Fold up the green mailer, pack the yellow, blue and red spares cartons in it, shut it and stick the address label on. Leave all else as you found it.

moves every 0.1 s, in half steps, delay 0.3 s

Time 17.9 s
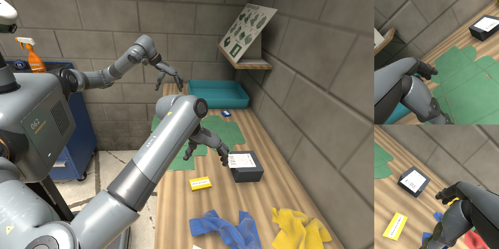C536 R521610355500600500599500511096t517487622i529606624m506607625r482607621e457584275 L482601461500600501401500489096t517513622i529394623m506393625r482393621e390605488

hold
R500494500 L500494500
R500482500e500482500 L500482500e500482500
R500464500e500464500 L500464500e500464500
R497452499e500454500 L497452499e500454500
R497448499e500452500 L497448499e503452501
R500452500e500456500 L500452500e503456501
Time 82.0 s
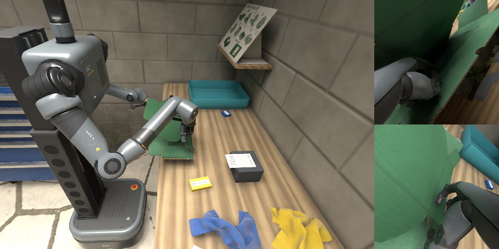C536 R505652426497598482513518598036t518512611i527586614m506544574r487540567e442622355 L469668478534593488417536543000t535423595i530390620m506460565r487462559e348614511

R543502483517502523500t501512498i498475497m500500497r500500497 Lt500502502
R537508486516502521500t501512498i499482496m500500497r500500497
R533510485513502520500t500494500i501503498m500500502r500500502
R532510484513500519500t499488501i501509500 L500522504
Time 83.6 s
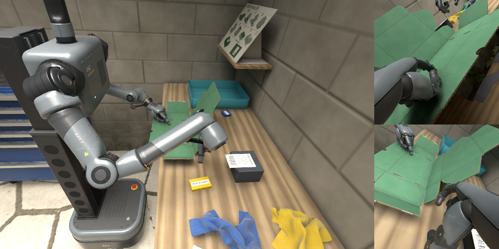C536 R520639387492600501517500599033t517512610i527580612m506544575r487540567e442616340 L469668478535593487418537543000t535423595i529390621m506460565r487462559e348614511

R503504503
R503502501
R505502502500500500500 L501522506t501501501 B499500500
R510502502 L505522507 B497500500
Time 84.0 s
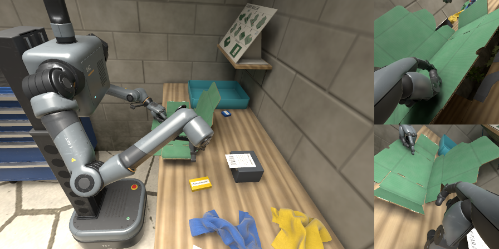C536 R516635384500600500520500598033t517512610i527580612m506544575r487540567e435618337 L469668478534593487417536543000t535423594i530390620m506460565r487462559e348614511

R514502502 L510522507 B495500499
R517500503 L514522507 B493500499
R521500504 L518522507 B491500500
R525502502 L522522506i499512504 B489500500
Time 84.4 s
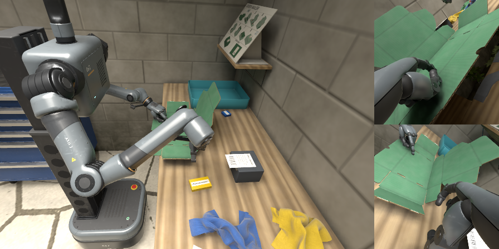C536 R516635384500600500520500598033t517512610i527580612m506544575r487540567e435618337 L470668478534593487417536543000t535423594i530390620m506460565r487462559e348614511

R529502502 L525522507t500501501 B487500500
R530502504 L527522508 B486500500
R532502503 L529522507 B486500500
R534502502 L532522508 B485500500
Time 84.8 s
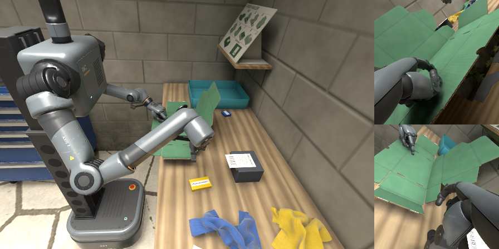C536 R516635384500600500520500598033t517512610i527580612m506544575r487540567e435616337 L470668478535593487418536543000t536423594i530390620m506460565r487462559e348617511

R535502504 L532522508t499501501 B484500500
R535502504 L532522508i499512504 B484500500
R534502502 L532522508 B485500500
R535502504 L532522508 B486500500
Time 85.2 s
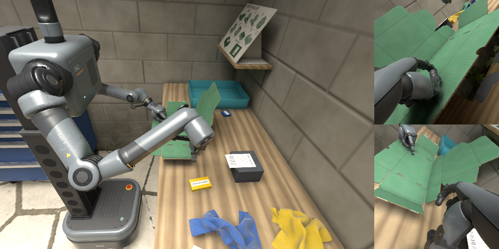C536 R516635384500600500520500598033t517512610i527580612m506544575r487540567e434614339 L470668478535593487418537543000t536423594i530390621m506460565r487462559e348620512

R533502505 L530522509 B486500500
R530504504 L527522508t500500501 B487500500
R525502502 L525522507 B489500500
R523502503 L520522506 B491500500
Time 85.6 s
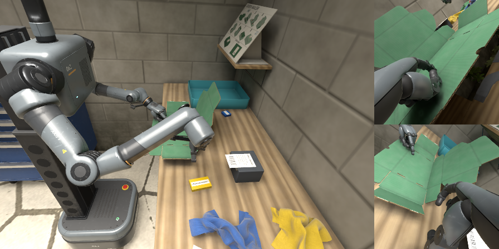C536 R516635384500600500520500598033t517512610i527580612m506544575r487540567e433611341 L470668478535593487418536543000t535423594i530390621m506460565r487462559e347623512

R521504502 L518522507 B492500500
R516504502 L514522507 B494500500
R512502501 L510522507 B496500500
Lt501500500
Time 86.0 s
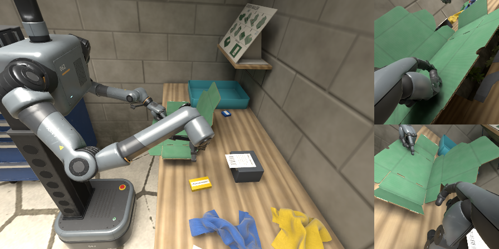C536 R516635384500600500520500598033t517512610i527580612m506544575r487540567e431608343 L470668478535593487418536544000t535423595i529390621m506460565r487462559e347625512

hold
hold
Rt502501501i500502501 L503502501500500500500t500500499
Rt520512504i501515504m500500511r500499504
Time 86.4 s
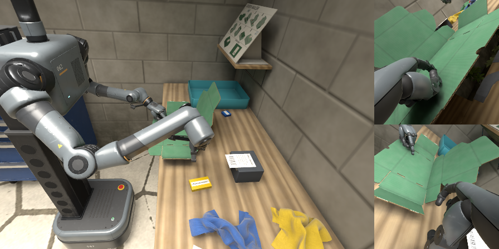C536 R516635384500600500520500598033t517512610i527580612m506544575r487540567e431607343 L470668478535593487418536544000t535423595i530390621m506460565r487462559e347626512

Rt544534499i504538501m500521540r500504526 L503506503
Rt549556484i505549491m500570547r497540551 Li499508502
Rt528568467i504540485m500601516r492592533
Rt499558465i502521487m500580488r491596500 Li500507502
